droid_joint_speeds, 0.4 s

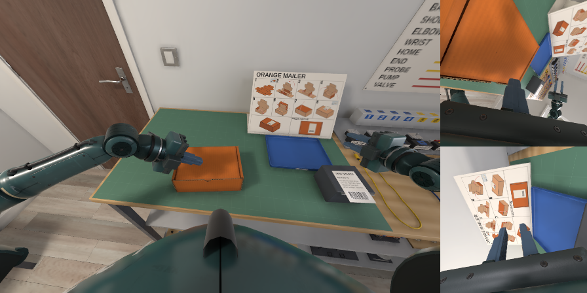R joints -37 68 28 114 55 -19 106, 489 -454 1010, 93 11 -35, -35 -3 -94, 23. L joints 50 55 -59 127 77 -52 86, 404 70 997, 26 -70 -66, 28 -60 75, 0. Torso joints 424. Base. Head 0 45. Camera 111 0 1354, 71 0 -71, 0 -100 0

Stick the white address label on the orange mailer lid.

[-0.02, -0.03, 0.04, 0.03, 0.00, -0.02, -0.01, 0.79, -0.01, 0.02, 0.01, 0.03, -0.01, 0.01, 0.01, 1.00, 0.000, -0.021, 0.009, -0.017, 0.00, 0.00]
